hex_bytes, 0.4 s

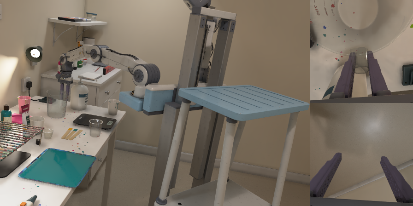R 368 405 2021, 0 100 0, -75 0 66, 80. L -476 572 1793, 0 100 0, -98 0 18, 22. Camera 1408, 4 28 96, 99 -15 0

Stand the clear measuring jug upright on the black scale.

8008008008008008000008007CD77F8008007F3FFF
